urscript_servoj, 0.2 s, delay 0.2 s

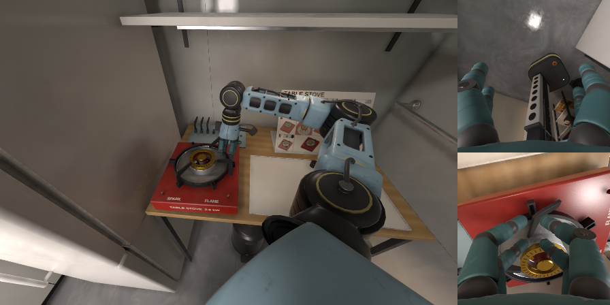R joints 85 86 -80 112 97 -92 -91, 400 -377 990, -1 11 -99, -47 88 10, 15, tips 19 -16 131, 19 16 131, -19 16 131, -19 -16 131. L joints 77 141 -46 133 -61 110 -34, 156 459 1133, -5 7 -100, 83 -55 -8, 112, tips 19 66 131, 19 -66 131, -19 -66 131, -19 66 131. Torso joints 695. Base. Head -47 43. Camera 107 -61 1400, 49 -53 -69, -74 -68 0
servoj([1.4867, 1.5063, -1.4025, 1.9608, 1.6949, -1.6087, -1.5945]) # right
rq_move(221) # right
set_thumb([0.019, -0.016, 0.131]) # right
set_index([0.019, 0.016, 0.131]) # right
set_middle([-0.019, 0.016, 0.131]) # right
set_ring([-0.019, -0.016, 0.131]) # right
servoj([1.3380, 2.4692, -0.8105, 2.3194, -1.0705, 1.9116, -0.5988]) # left
rq_move(0) # left
set_thumb([0.019, 0.066, 0.131]) # left
set_index([0.019, -0.066, 0.131]) # left
set_middle([-0.019, -0.066, 0.131]) # left
set_ring([-0.019, 0.066, 0.131]) # left
set_torso([0.695])
set_base([0.000, 0.000, 0.0000])
set_head([-0.8270, 0.7586])

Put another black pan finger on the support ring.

servoj([1.4316, 1.5901, -1.4107, 1.8038, 1.9724, -1.4804, -1.4111]) # right
set_index([0.019, 0.015, 0.131]) # right
set_middle([-0.019, 0.015, 0.131]) # right
